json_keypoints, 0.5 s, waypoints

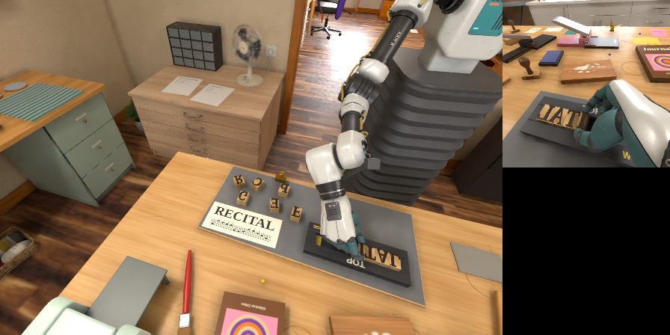R 612 -326 42, 14 62 -77, 98 -22 1, 17, tips 15 24 124, 16 68 125, 7 45 63, -10 43 56, -22 42 51. Base. Camera 908 -552 559, -70 -9 -70, -15 99 2
{"arm": {"points": [594.5, -400.7, 134.4, 593.4, -322.3, 41.7, 630.0, -330.4, 42.0], "thumb": [15.0, 24.2, 124.1], "index": [15.6, 67.9, 125.0], "middle": [6.6, 45.3, 62.5], "ring": [-10.0, 43.1, 55.9], "little": [-21.7, 41.6, 51.1]}, "base": [0.0, 0.0, 0.000]}

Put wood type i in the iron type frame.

{"arm": {"points": [594.2, -400.4, 130.4, 600.6, -323.7, 37.7, 622.0, -328.4, 37.9], "thumb": [16.0, 38.2, 120.8], "index": [17.3, 54.2, 121.4], "middle": [6.6, 45.0, 62.7], "ring": [-10.3, 42.6, 56.0], "little": [-21.0, 40.8, 51.9]}, "base": [0.0, -0.2, 0.000]}
